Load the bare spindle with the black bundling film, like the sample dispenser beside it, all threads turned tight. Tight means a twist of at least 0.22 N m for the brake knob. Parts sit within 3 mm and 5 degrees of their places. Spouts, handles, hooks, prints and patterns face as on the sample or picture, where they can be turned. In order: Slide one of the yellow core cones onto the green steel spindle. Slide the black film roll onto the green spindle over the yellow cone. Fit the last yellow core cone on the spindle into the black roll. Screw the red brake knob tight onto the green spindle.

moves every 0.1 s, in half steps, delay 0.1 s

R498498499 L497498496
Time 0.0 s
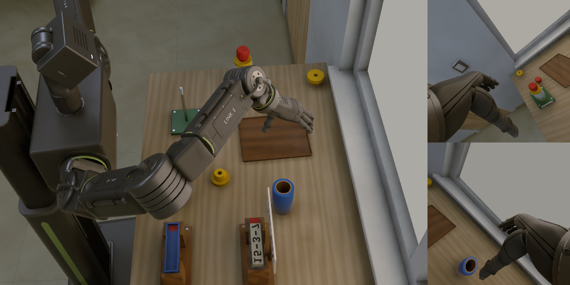C551 R527732444500600500599500512080t513490603i518589604m503590605r489590602l476588586e462690377 L476708565500600500401500488081t513510603i518411604m503410605r489410602l476412586e382688566

hold
Li501500500r500509501l500502501
R497500496 L498498499m501500500r500536496l502520506
Li502500500m502500500r502554473l505545497
Lr502545457l506552473
Lr502521461l504534460
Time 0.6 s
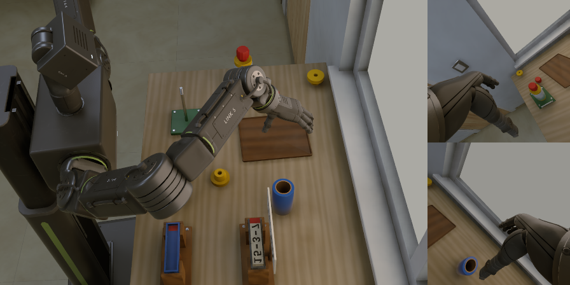C551 R527732444500600500599500512080t513490603i518589604m503590605r489590602l476588586e462690377 L476708565500600500401500488081t513510603i519411604m505410605r490457589l479445589e382688566

hold
Ll500500487
Lr500500498l501500498
Lr500500498l500500498 B497498497
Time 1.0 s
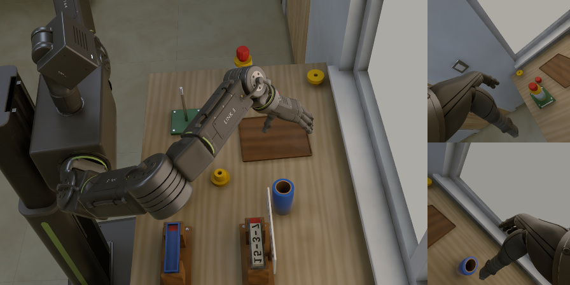C551 R527732444500600500599500512080t513490603i518589604m503590605r489590602l476588586e462690377 L476708565500600500401500488081t513511603i520411604m505410605r491467558l482468552e382688566

B488495489
Lr500500498l500499498 B475489477
B462484466
B452480458
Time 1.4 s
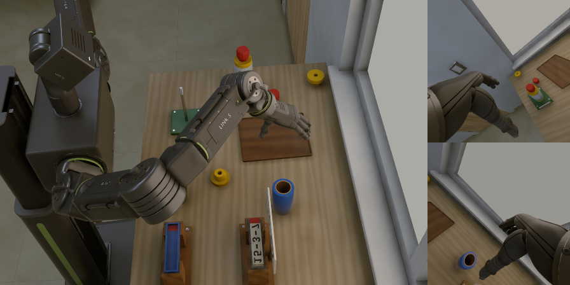C551 R523733438499600499600501509080t513490603i518589604m503590605r489590602l476588586e455690372 L476709561499600499400499491081t513511603i520411604m505410605r491467556l482467550e380688563

B445478452
B441477448
B440477446
B442477448
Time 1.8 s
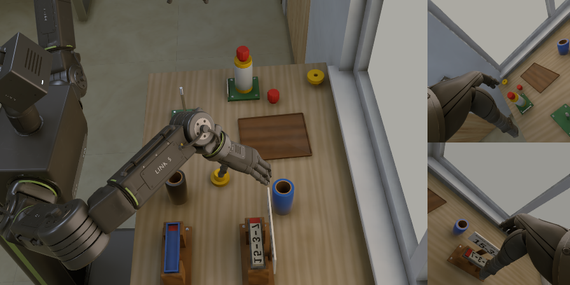C551 R497732408500600500600500496080t513490603i518589604m503590605r489590602l476588586e422690352 L467707535500600500400500504081t513511603i520411604m505410605r491467556l482467550e374688552

B447479452
B455481459
B465485468
B477490479
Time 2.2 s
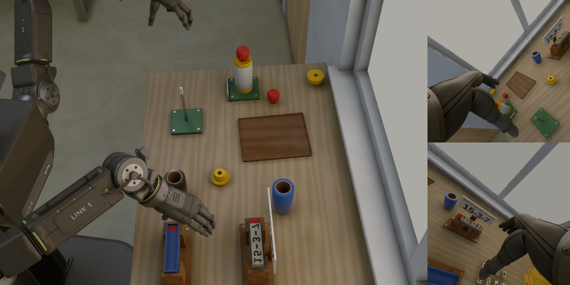C551 R468732381500600500598500482080t513490603i518589604m503590605r489590602l476588586e387690337 L455707512500600500402500518081t513511603i520411604m505410605r491467556l482467550e367688542

B489496491
hold
hold
hold
